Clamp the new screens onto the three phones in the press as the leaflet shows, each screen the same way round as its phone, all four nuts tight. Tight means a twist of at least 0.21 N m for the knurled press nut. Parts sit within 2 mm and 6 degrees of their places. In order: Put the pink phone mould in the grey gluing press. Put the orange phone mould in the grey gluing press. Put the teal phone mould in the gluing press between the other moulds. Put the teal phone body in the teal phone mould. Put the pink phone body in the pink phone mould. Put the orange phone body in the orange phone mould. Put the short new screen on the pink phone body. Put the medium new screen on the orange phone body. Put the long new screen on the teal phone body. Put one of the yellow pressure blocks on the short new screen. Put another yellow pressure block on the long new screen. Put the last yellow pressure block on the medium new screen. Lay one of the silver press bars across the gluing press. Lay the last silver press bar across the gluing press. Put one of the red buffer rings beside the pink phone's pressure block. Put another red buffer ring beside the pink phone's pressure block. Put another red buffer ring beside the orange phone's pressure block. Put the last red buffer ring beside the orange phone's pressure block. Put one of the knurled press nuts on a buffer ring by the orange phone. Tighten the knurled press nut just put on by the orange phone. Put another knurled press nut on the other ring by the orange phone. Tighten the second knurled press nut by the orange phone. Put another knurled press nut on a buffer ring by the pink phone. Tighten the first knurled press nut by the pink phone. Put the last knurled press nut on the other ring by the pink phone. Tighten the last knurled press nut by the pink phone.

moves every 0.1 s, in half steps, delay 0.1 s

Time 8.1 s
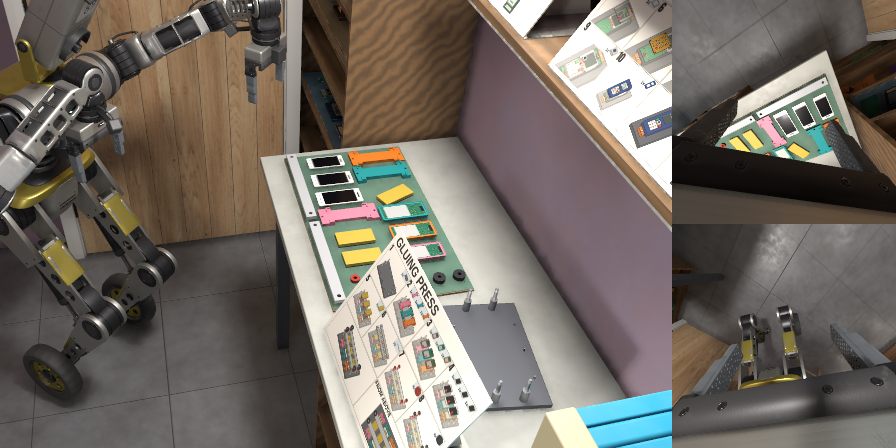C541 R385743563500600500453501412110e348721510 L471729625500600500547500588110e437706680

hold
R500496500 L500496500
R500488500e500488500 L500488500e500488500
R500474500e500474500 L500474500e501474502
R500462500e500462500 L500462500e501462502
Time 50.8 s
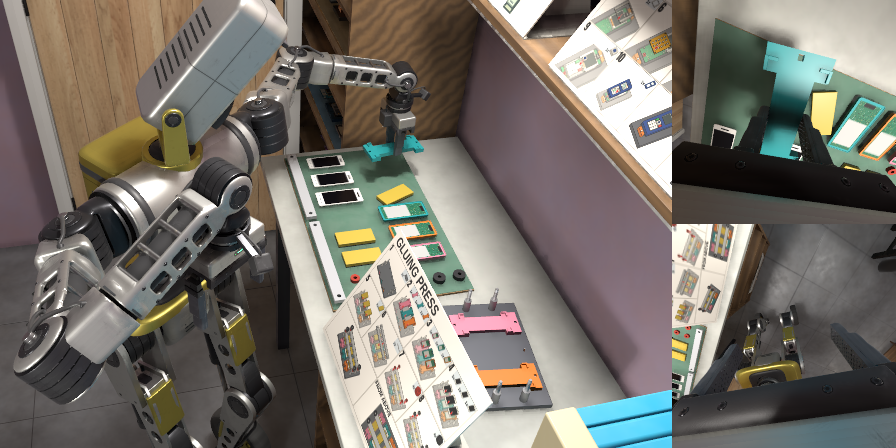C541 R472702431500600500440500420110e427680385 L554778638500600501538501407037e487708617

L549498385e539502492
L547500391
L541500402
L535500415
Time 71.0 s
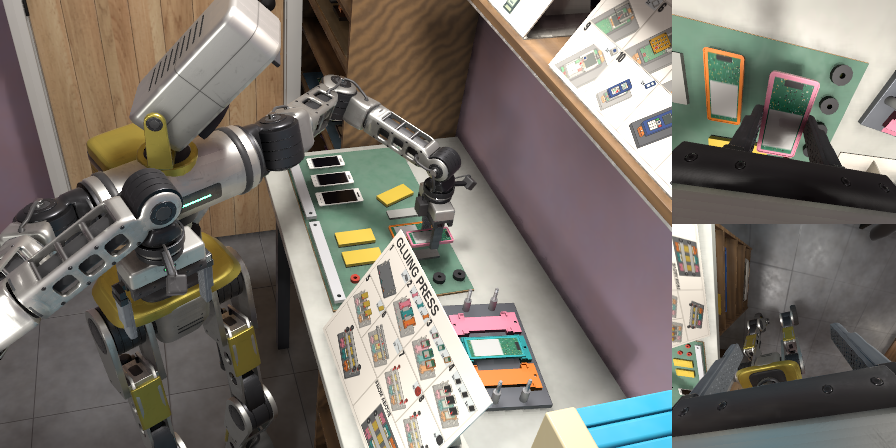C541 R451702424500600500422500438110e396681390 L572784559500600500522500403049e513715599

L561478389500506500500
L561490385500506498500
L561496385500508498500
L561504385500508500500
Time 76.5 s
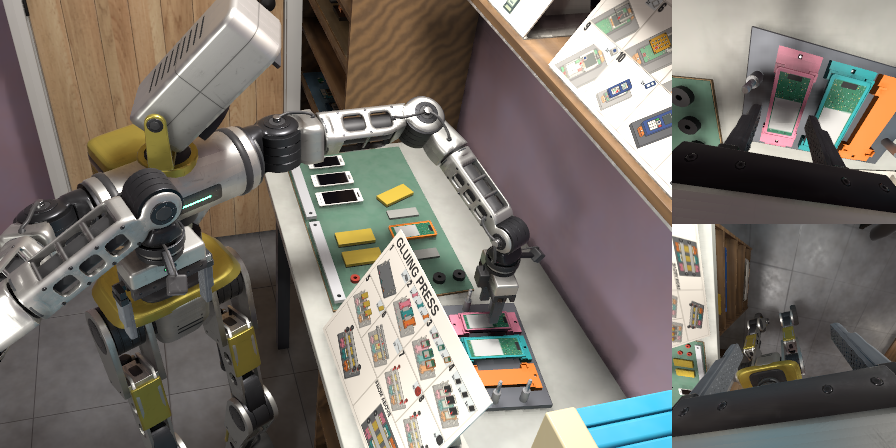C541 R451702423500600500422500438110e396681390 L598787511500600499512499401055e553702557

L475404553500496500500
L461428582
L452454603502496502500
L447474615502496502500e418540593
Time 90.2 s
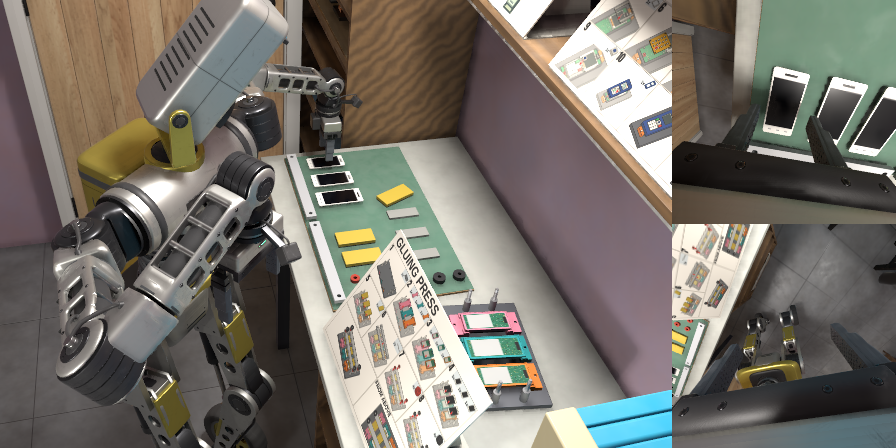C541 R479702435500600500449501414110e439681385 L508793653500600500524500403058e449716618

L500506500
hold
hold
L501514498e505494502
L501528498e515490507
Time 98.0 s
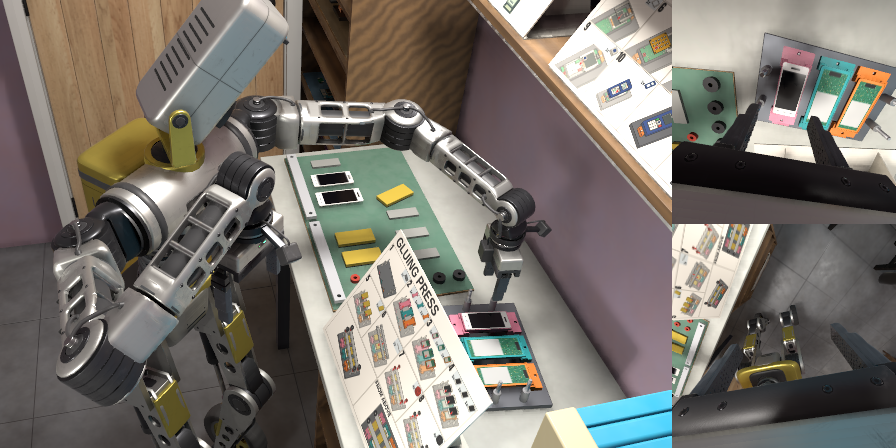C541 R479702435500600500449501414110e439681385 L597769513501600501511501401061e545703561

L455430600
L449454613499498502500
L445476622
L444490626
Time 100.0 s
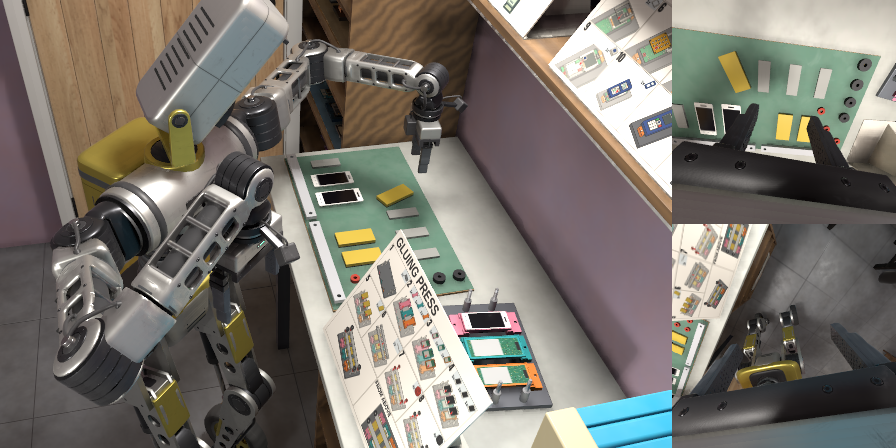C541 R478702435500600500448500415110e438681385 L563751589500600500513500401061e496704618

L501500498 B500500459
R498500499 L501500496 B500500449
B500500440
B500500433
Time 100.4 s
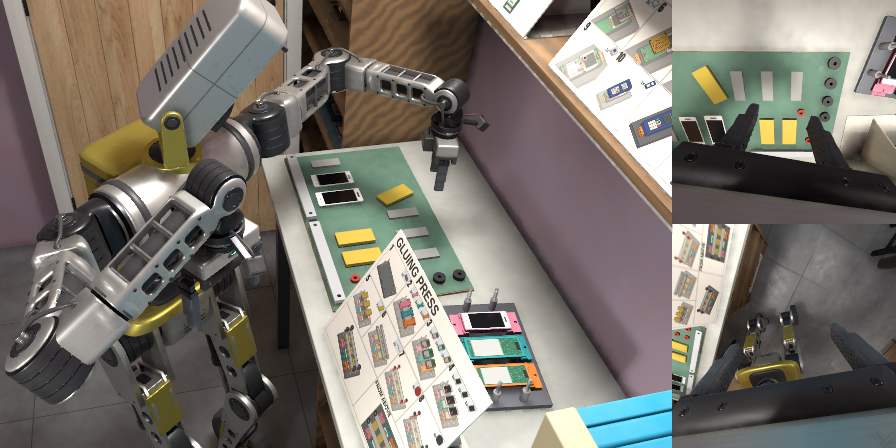C541 R468702429500600500437500422110e424681385 L572751571500600500500500400061e509704610

B500500427
B500500423
R498500498 L500500498 B500500422
B500500422
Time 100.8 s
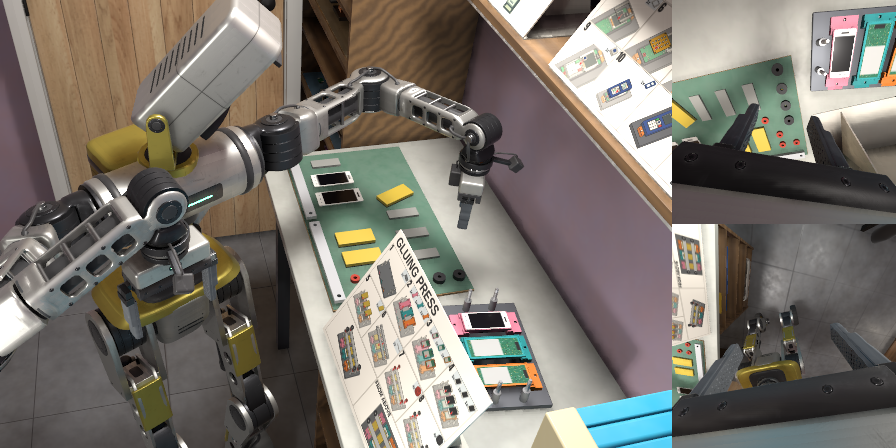C541 R450702423501600500421501438110e398681390 L583751538500600500478500402061e529704591

R500500500 B500500425
B500500429
L500500502 B500500436
B500500443
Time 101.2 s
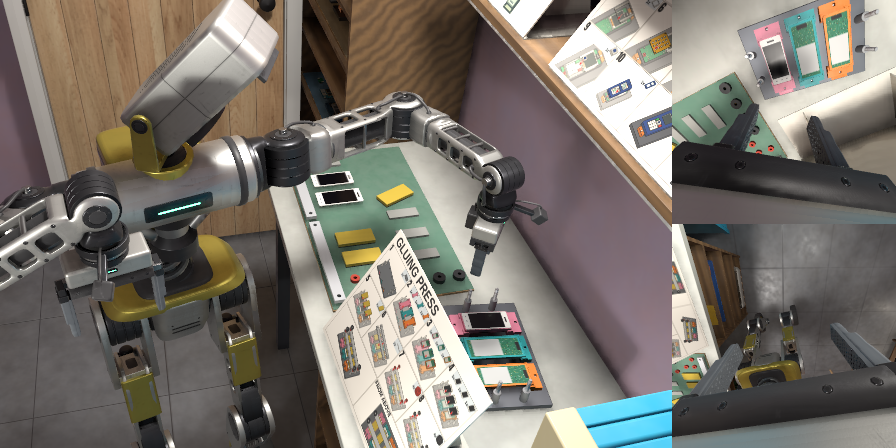C541 R431702421501600500410501457110e373681400 L586751504500600500457500410061e546704567

B500500453
L500500502 B500500463
B500500475
R502500499 L501500502 B500500487
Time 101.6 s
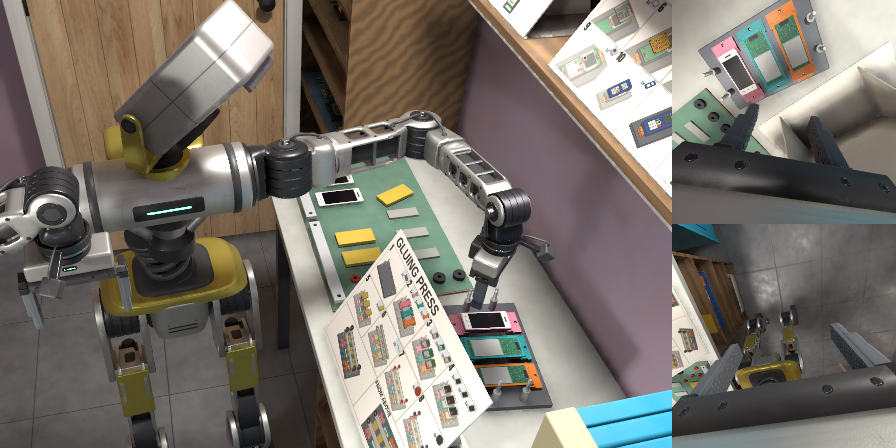C541 R420702422501600500405501469110e358681410 L585751484500600500445500416061e553704550

L501500504 B505500497
R503500501 B517500501
B532500501
B545500499
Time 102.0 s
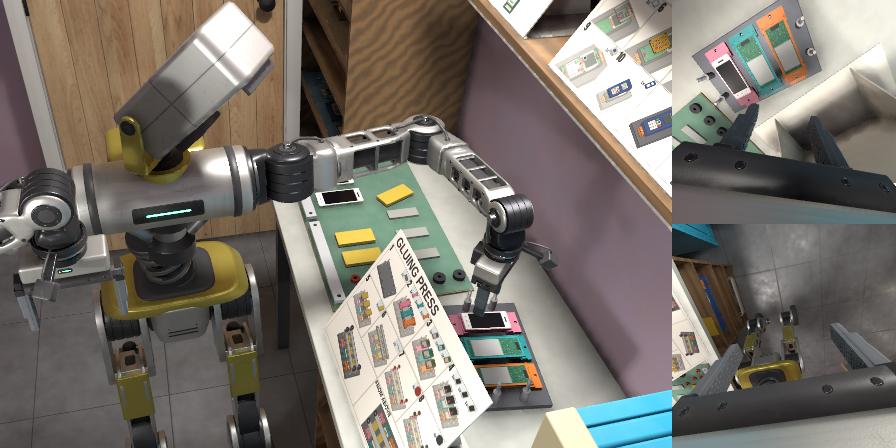C541 R420702419501600500404500471110e357681409 L586751479500600499445499417061e555704545

B554500499
B557500499
B553500500
B544500500
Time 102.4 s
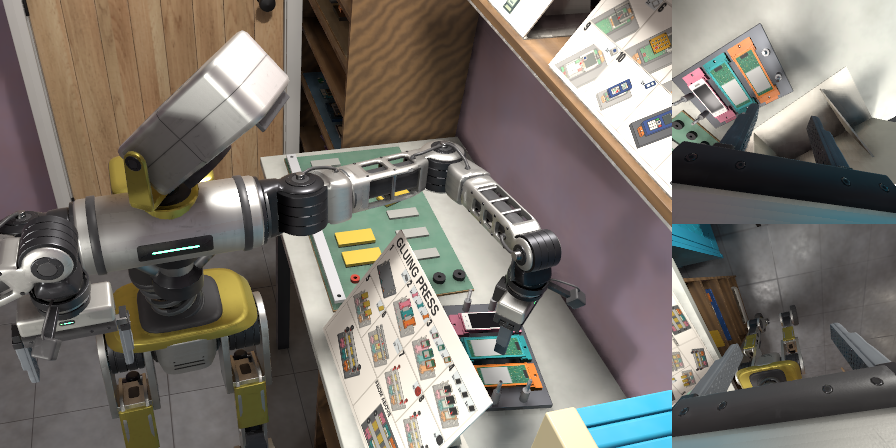C541 R427702396500600500404500471110e363681388 L593751456500600500444500417061e561704524

B531500500
B516500499
B503500503
B498500513
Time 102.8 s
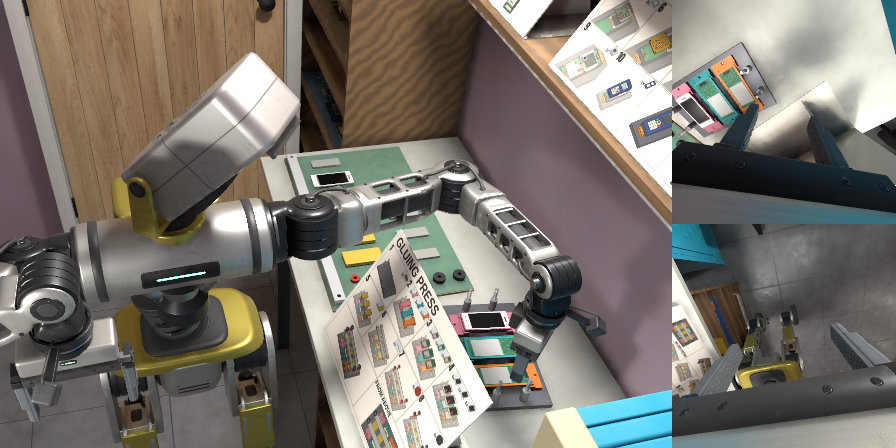C541 R431703384500600500404500471110e367681374 L596751444500600500444500417061e566704510

B498500525
B500500536
L502500499 B501500546
R502500500 L500500502 B501500555
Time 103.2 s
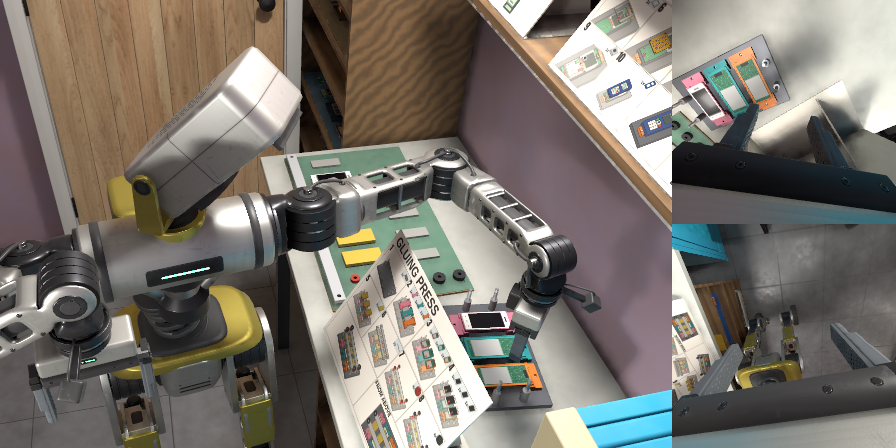C541 R437702385501600500407501463110e374681370 L597751458500600500451500413061e562704518

L501500504500498500500 B500500563
B500500570
B500500575
B501500578
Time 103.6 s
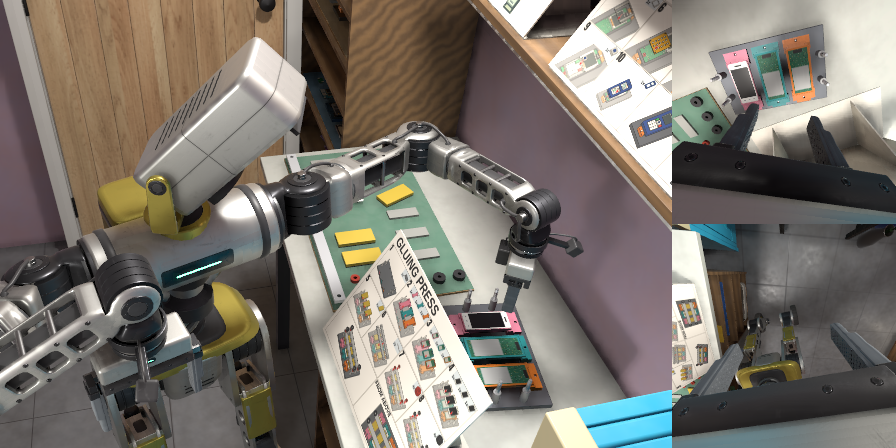C541 R454702385500600500416500445110e393681359 L597751489500600500470500405061e551704540

B500500578
B500500578
B500500575
B500500571
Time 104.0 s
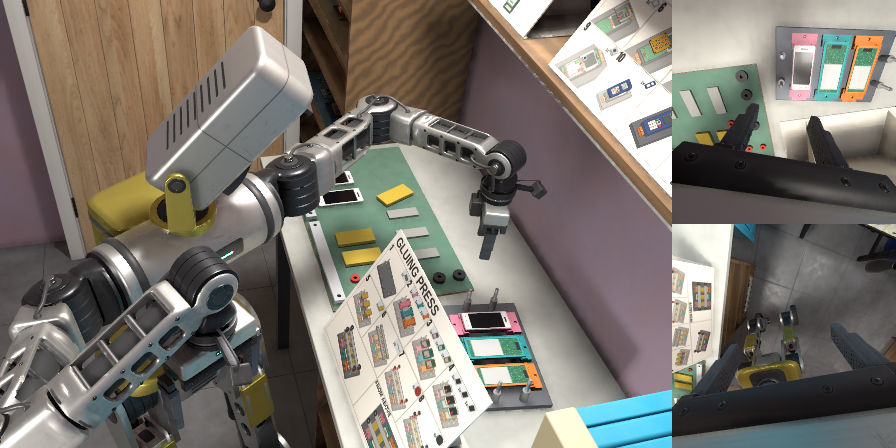C541 R474702390500600500431500427110e421681350 L588751524500600500493500400061e532704563

B500500565
B500500558
B500500550
L501500498 B500500540
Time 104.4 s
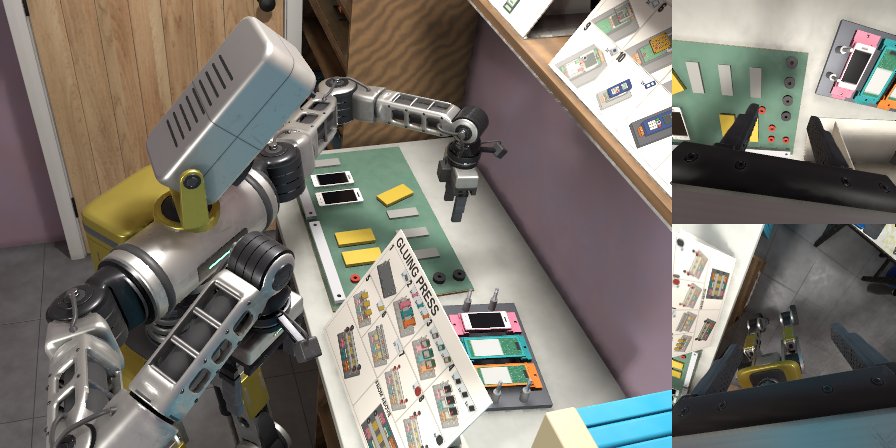C541 R488702397500600500446500416110e445681348 L575751550500600500512500401061e512704579

B500500528
B500500516
R498500499 L502500496
hold
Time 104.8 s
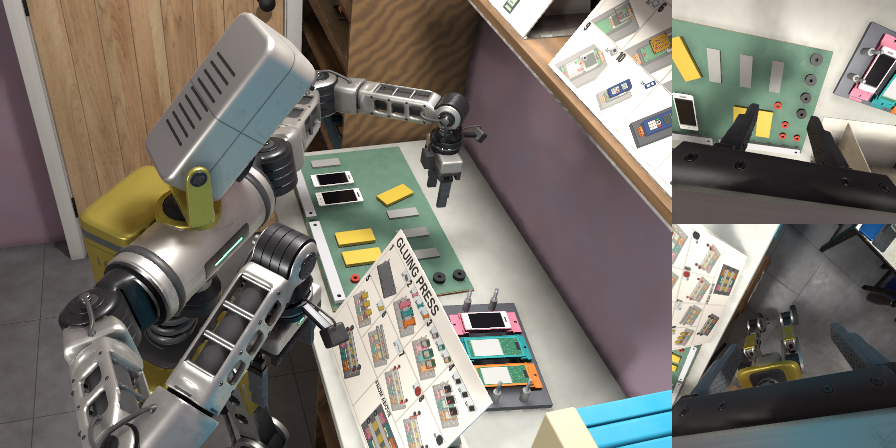C541 R494702401500600500453500412110e456681349 L569751560500600500520500402061e502704584

hold
hold
L485500521
L467500544
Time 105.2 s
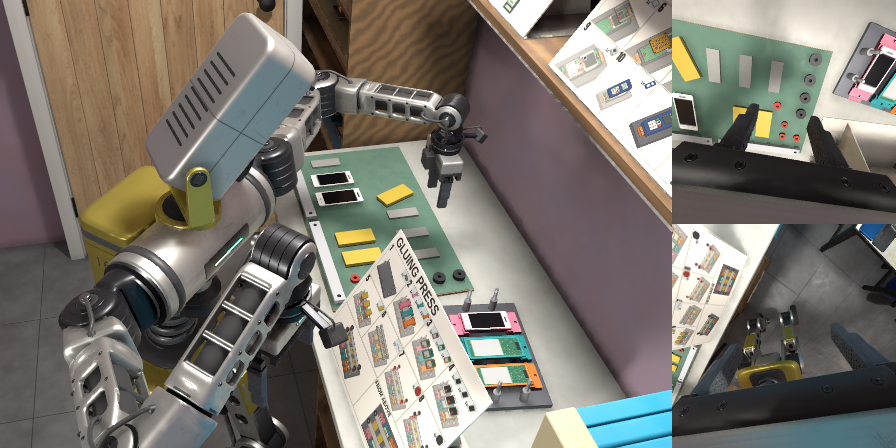C541 R493702401500600500452501412110e456681349 L569751559500600500519500402061e502704584

L450500564500498500500
L441500578e425516512
L432500591e418516508
L426500599500498500500
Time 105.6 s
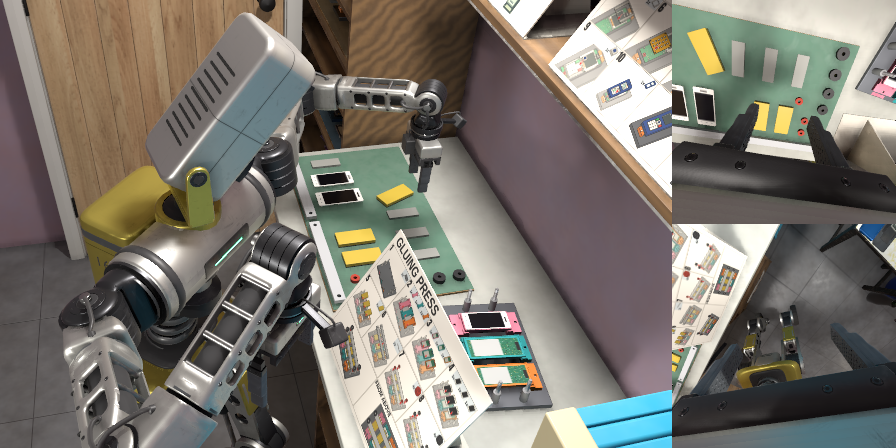C541 R493702401500600500452501412110e456681349 L558751574500600500520500402061e490706587

L422500602e415488500
L425500601
L425500601
L424504603500498500500e448500492
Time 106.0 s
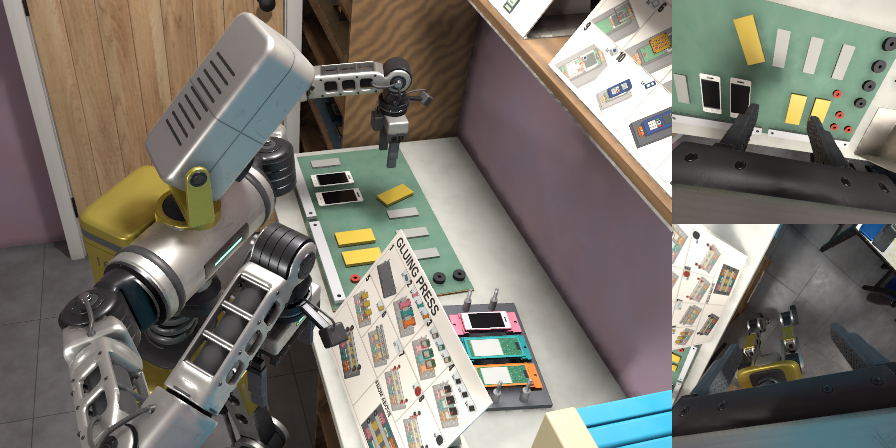C541 R493702401500600500452501412110e456681349 L542751596500600499521499402061e472705587

L424512603e453504490
L426524599e466506492
L431544593502498501500e477512493
L437564585e488516496
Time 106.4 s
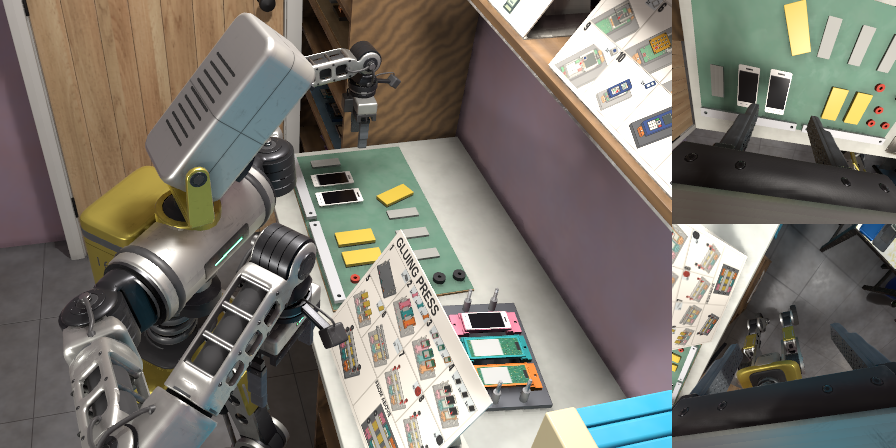C541 R493702401500600500452501412110e456681349 L525755618500600499522499403061e462706585

L450586569e496528496
L460600554e505538498
L476602535500498500500e513540497
L487596521e517538497
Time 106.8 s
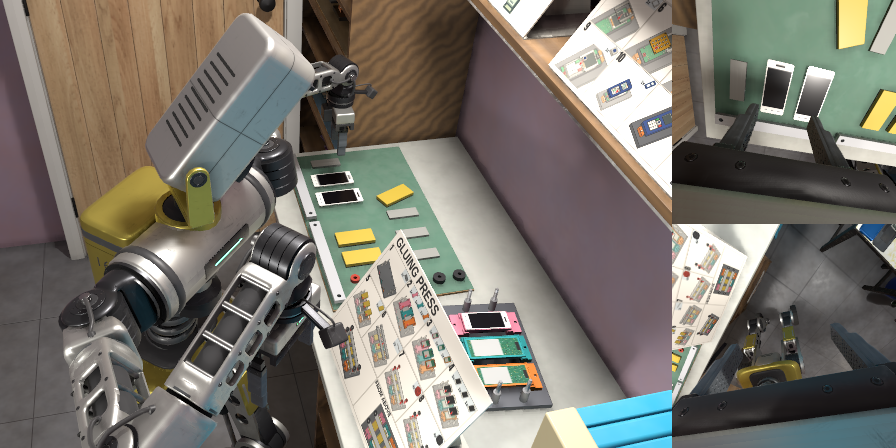C541 R493702401500600500452501412110e456681349 L515774632500600499523499403061e461712584

L495582511503498499500e513536496
L497568505e512534495
L499552502
L500538500
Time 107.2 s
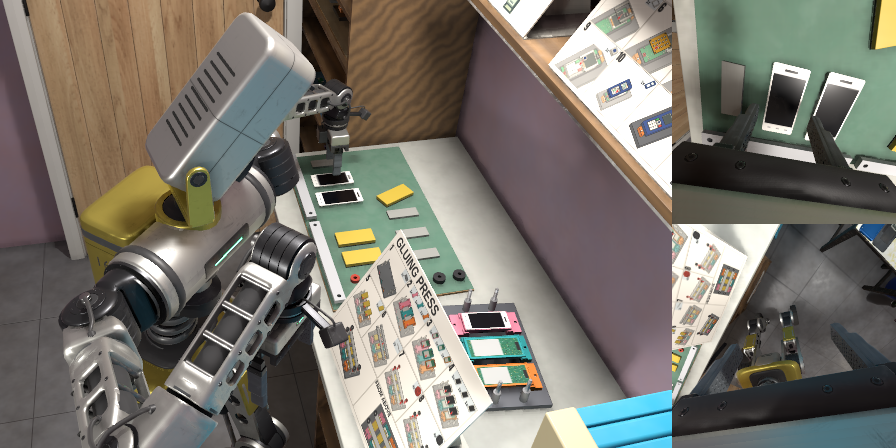C541 R493702401500600500452501412110e456681349 L513791634500600500524499403061e464720583

L500520500
hold
hold
L500512500
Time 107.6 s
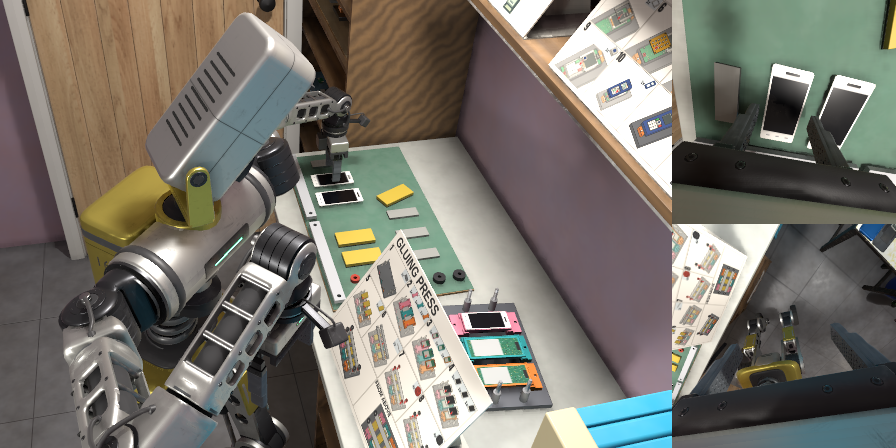C541 R493702401500600500452501412110e456681349 L513794634500600500524500403061e466722583

L500526500
L500528500
L500522500
L500512500
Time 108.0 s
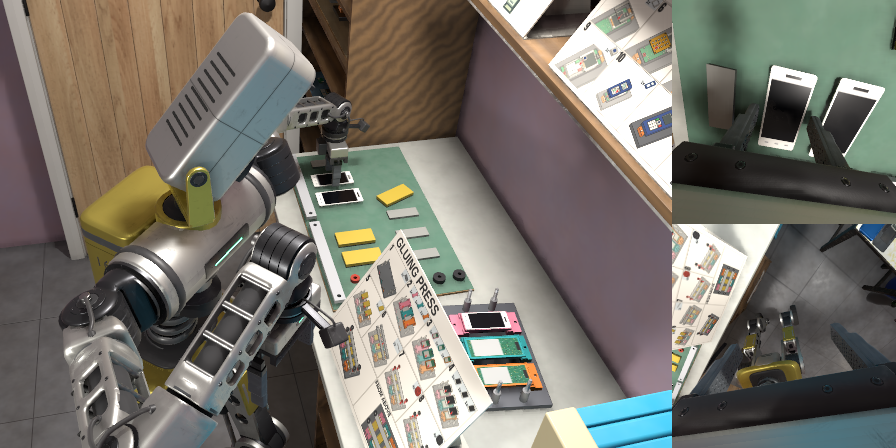C541 R493702401500600500452500412110e456681349 L513799634500600500524500403061e467724582

hold
hold
L500500500500498500486
hold
hold
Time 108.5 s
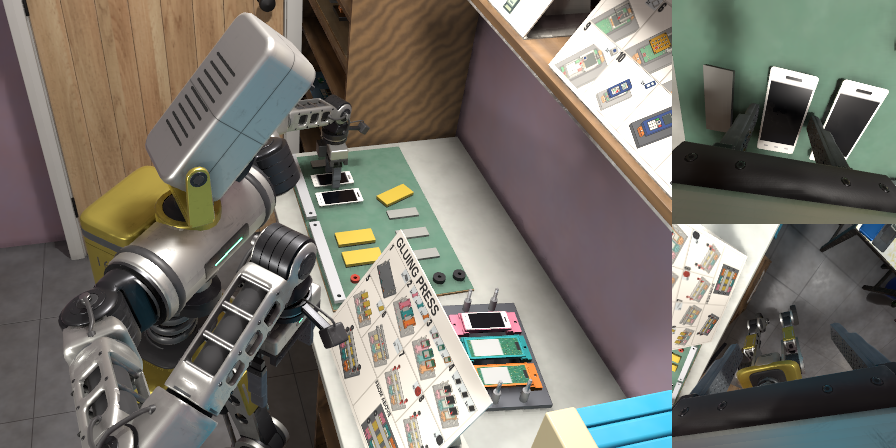C541 R493702401500600500452501412110e456681349 L513800634500600500525500403059e467724582

hold
hold
L500500500500500500496
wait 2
L500478500
L501454498
L506432487500502500500e478472504
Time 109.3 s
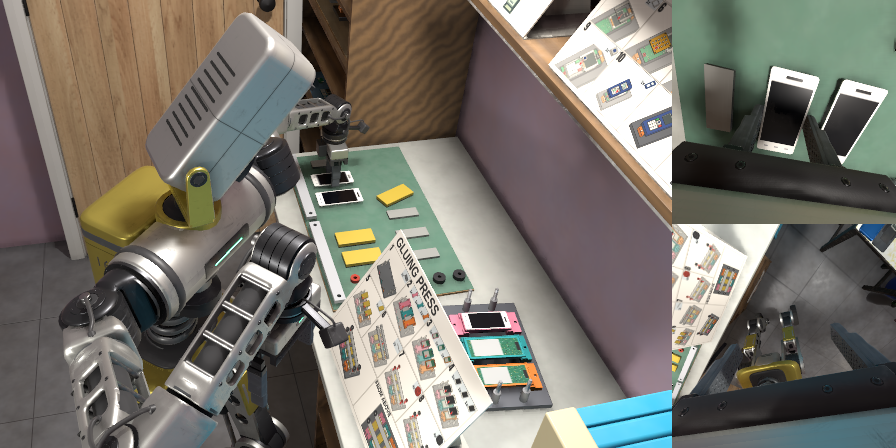C541 R493702401500600500452500412110e456681349 L513798634500600500525500403050e467723582

L517420470e474470503
L537426440499502502500e477470502
L554444411499502502500e484476501
L564464394500504500500e496492500
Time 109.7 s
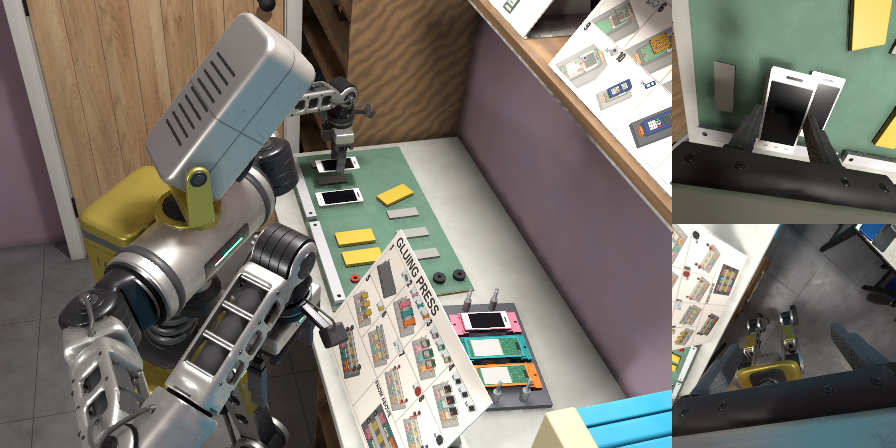C541 R493702401500600500452500412110e456681349 L517783627500600500524500403050e461717583

L568480386498504499500e510500503
L569492385e524506505
L569498385497502501500e534504508
L571500384e551504510
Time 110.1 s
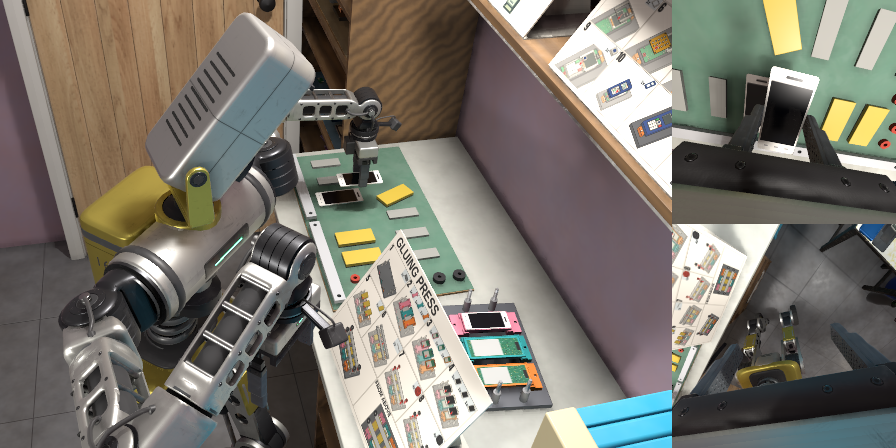C541 R493702401500600500452500412110e456681349 L531778604500600500522500402050e462716583

L571500384498504499500e560504510
L571500385e570500508
L569500385e580496506
L569500385500502500500e593490502
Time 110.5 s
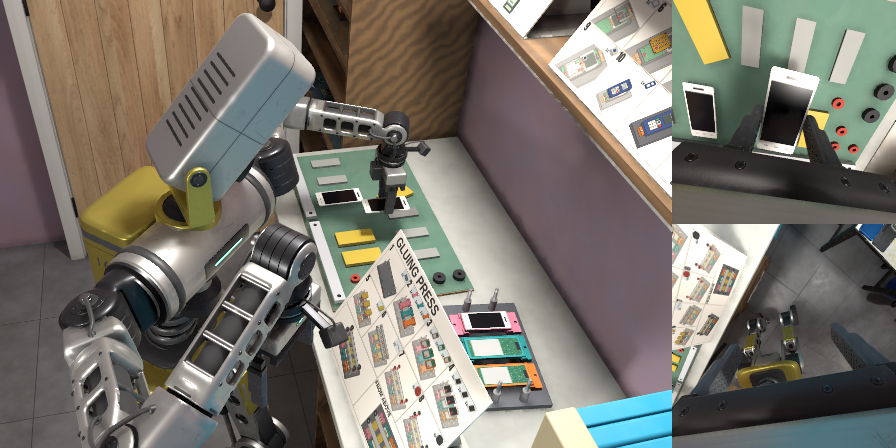C541 R493702401500600500452500412110e456681349 L547777579500600500520500402050e475716586

L570500387500504500500e600484496
L570500387498504499500e609474487
L568498386498502499500e615454479
L568498386e622440467
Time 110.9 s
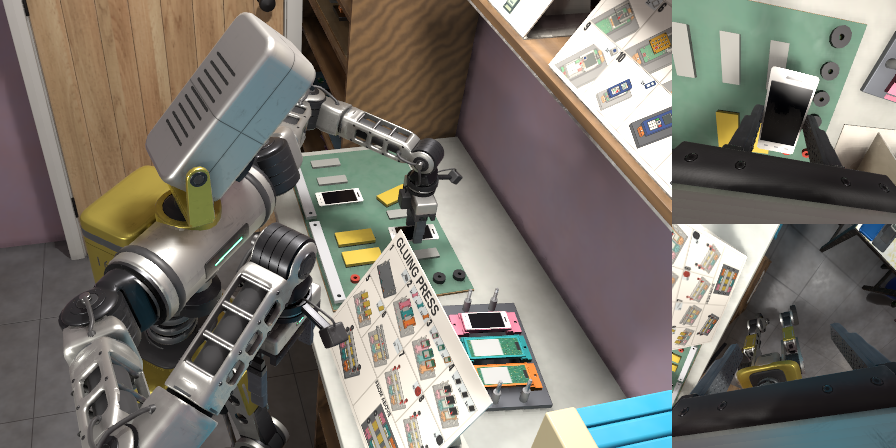C541 R493702401500600500452500412110e456681349 L562778554500600500518500402050e497713585

L565500383500502500500
L565500383498504499500
L563500382498504499500
L561500383
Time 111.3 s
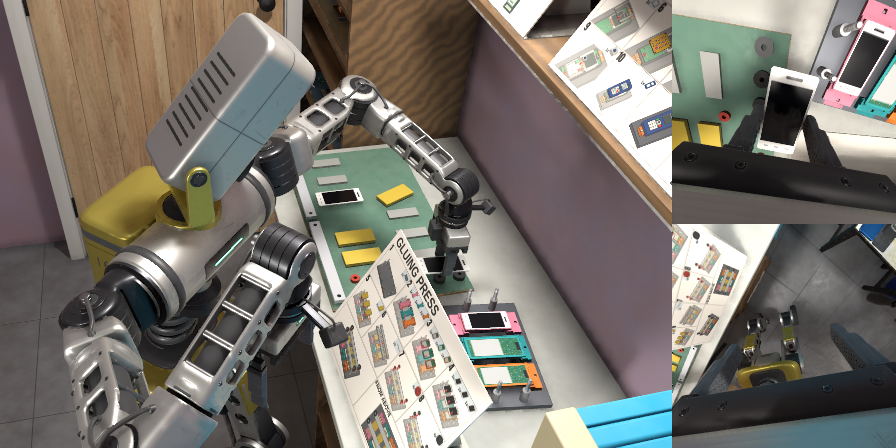C541 R493702401500600500452500412110e456681349 L576778529500600500516500401050e524701574

L560498380499502497500
L558498379499504497500
L556500378
L554504379500502500500e559498382
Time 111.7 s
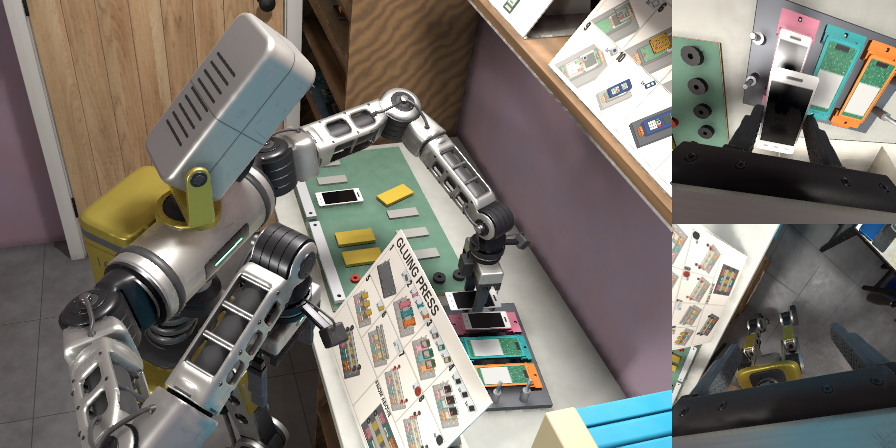C541 R493702401500600500452500412110e456681349 L589778503501600500514500401050e543697554

L552508383500504500500
L543524401
L533544425
L520558461
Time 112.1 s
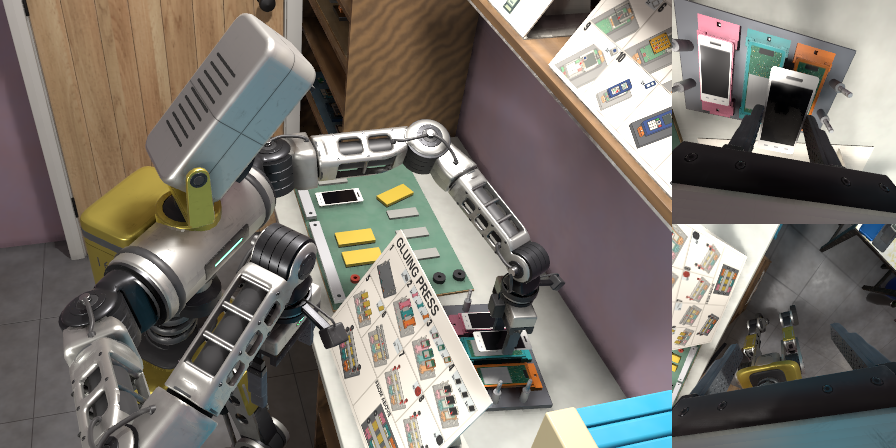C541 R493702400500600500452500412110e456681349 L600780479500600500512500401050e554699528

L508564488
L501556503
L501540503
L501522503
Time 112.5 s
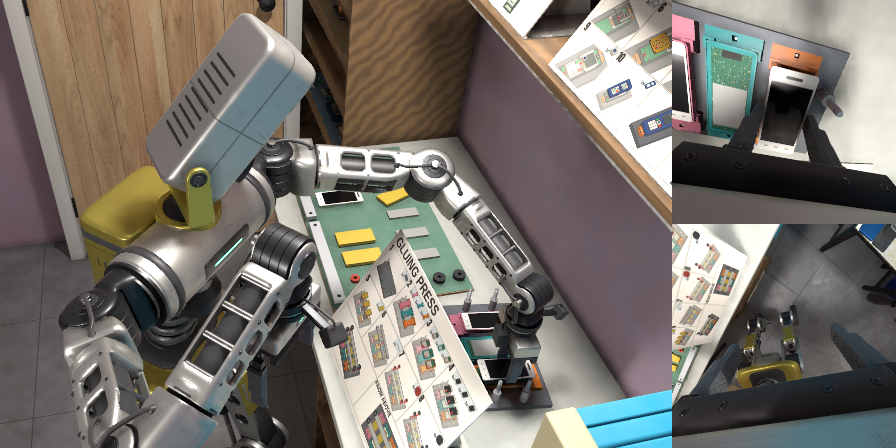C541 R493702401500600500452500412110e456681349 L602793474500600500512500401050e555707519

hold
hold
hold
L498500499500502500500
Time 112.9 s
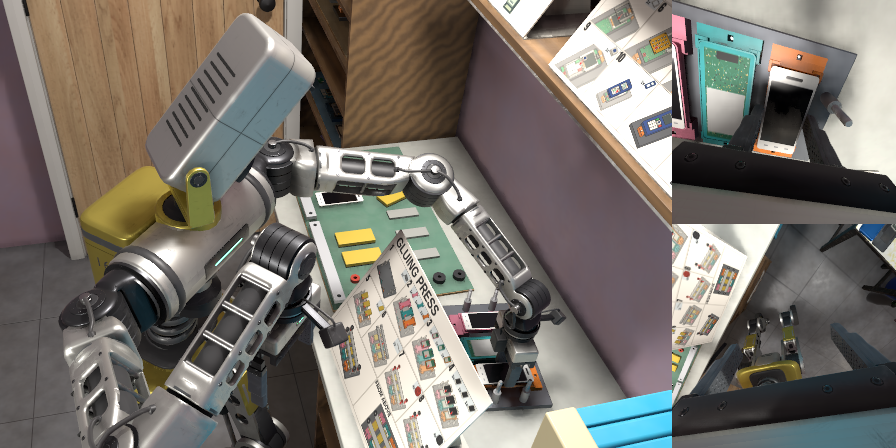C541 R493702401500600500452500412110e456681349 L602796474501600500512500401050e555709519

L498502499502502501500
L498504499
L500506500
hold
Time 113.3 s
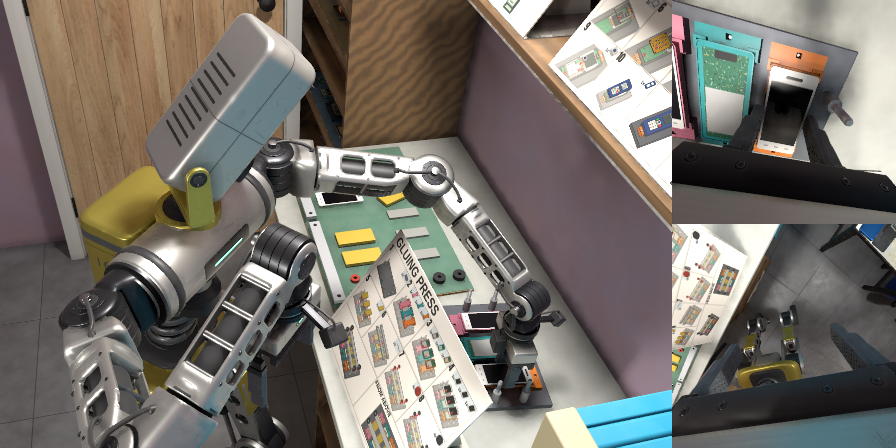C541 R493702401500600500452501412110e456681349 L602796474500600500511500401050e555709518

L500504500
hold
hold
L500502500500500500510
L500502500500500500506
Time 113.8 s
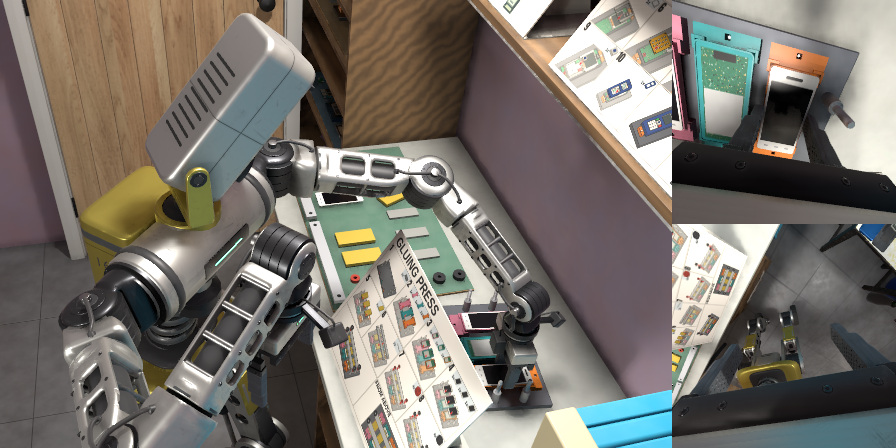C541 R493702401500600500452501412110e456681349 L602797474500600500511500401050e555710518

hold
hold
L500498500
hold
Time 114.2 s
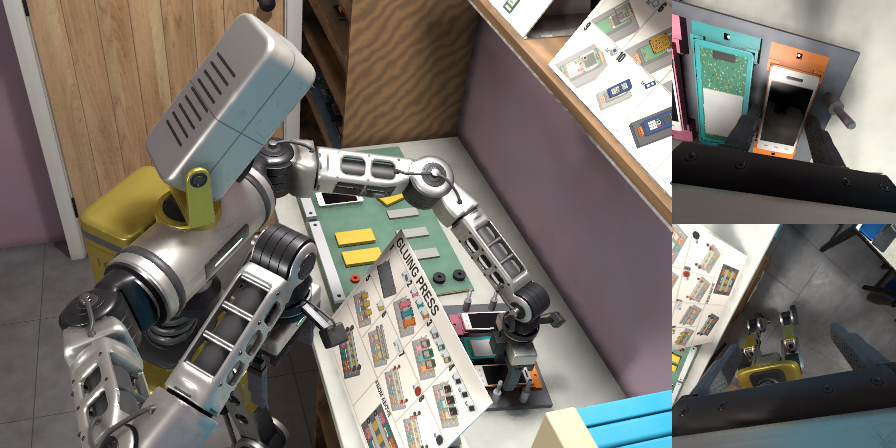C541 R493702401500600500452500412110e456681349 L602797474500600500511500401056e555710518

hold
hold
L500478500
L500454500
L500428500
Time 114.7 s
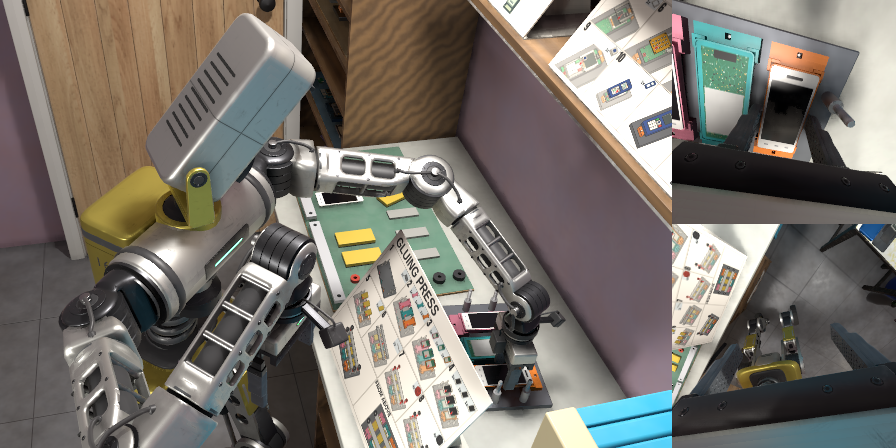C541 R493702401500600500452500412110e456681349 L602795474500600500511500401056e555709519

L497410505500500500508
L489394521
L474392543500498500500e483432570
L458410571e471444593
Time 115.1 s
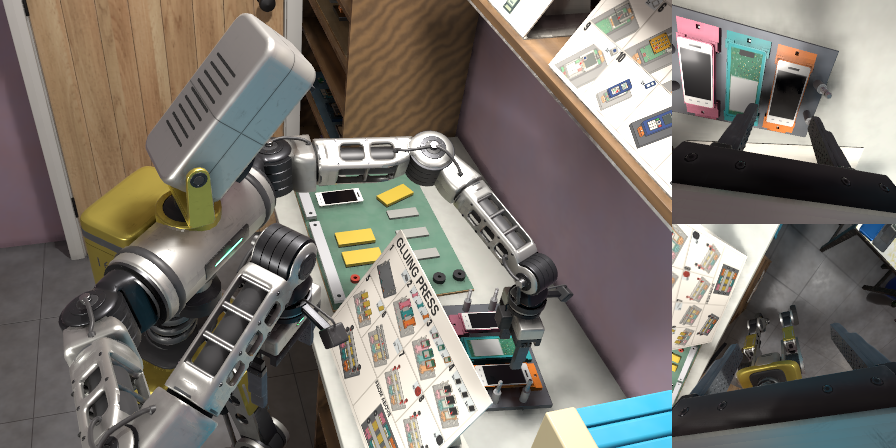C541 R493702400500600500452501412110e456681349 L601777475501600500511500401064e554699526

L444436595502496501500
L437462609
L435478613501498503500
L431492615501498503500
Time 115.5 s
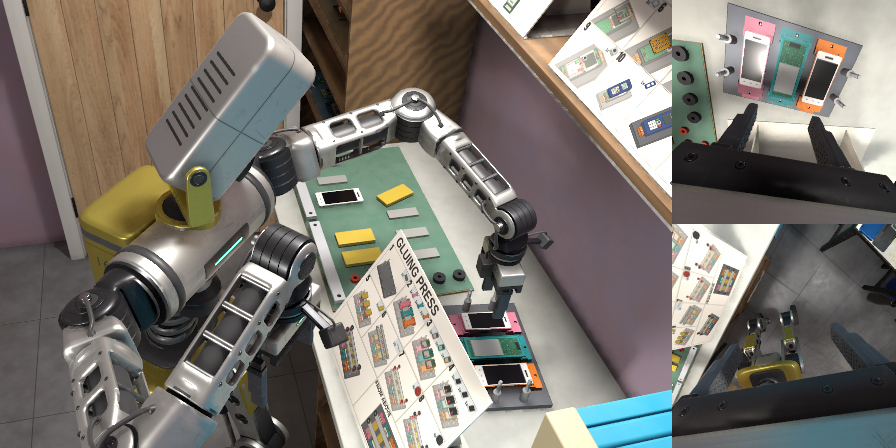C541 R493702401500600501452501412110e456681349 L590761494502600500513500401064e545690549

L430500617501498503500
L430502617501496503500
L431502615
L431502615500498500500
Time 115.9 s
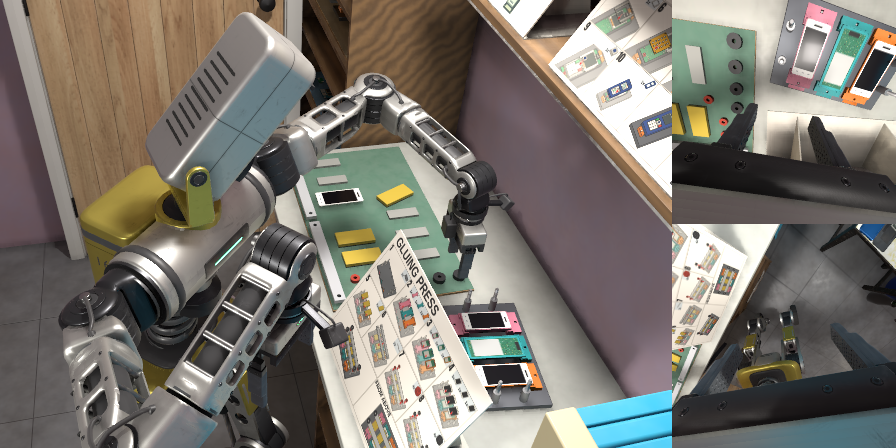C541 R493702401500600501452501412110e456681349 L575760518501600500515500401064e527698572

L433502616500498500500e378568556
L432502618501498503500e377568539
L430502617501498503500e381560523
L430504617e383532515
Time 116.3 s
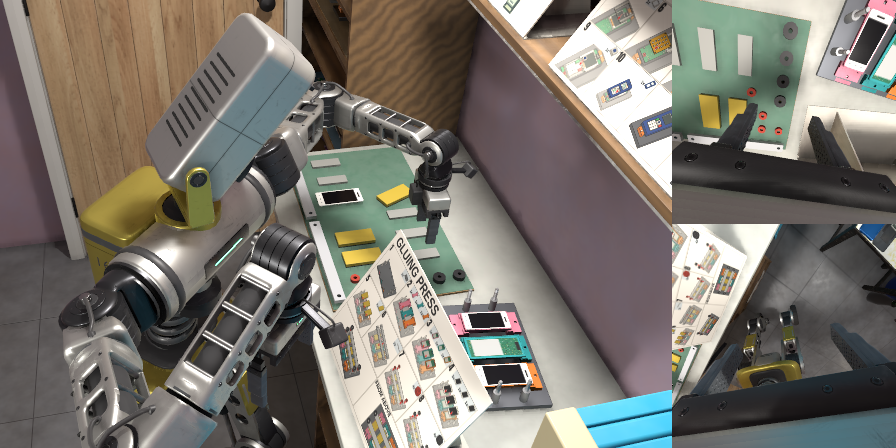C541 R493702401500600500452501412110e456681349 L561760543501600499517499401064e501712584

L430504617502496501500e386502510
L430502617e395484504
L432500618501498503500e400474499
L432500618501498503500e414474493
